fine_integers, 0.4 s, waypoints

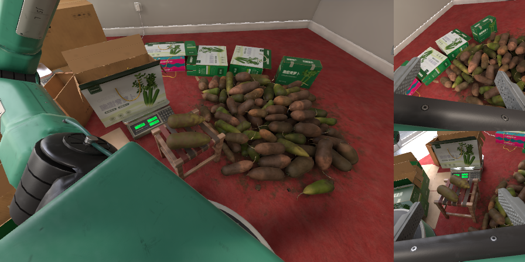R 584 -80 702, -8 92 -39, 99 5 -9, 110. L 469 432 796, 94 -3 -33, -19 -86 -48, 110. Camera 108 45 840, 50 40 -77, 62 -78 0
58404,-8023,70219,-14790,-14758,-8805,11000,46936,43172,79550,-22600,6449,-16188,11000

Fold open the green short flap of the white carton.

58406,-7987,70209,-14802,-14760,-8791,11000,49693,47459,74761,-22120,7422,-13680,11000
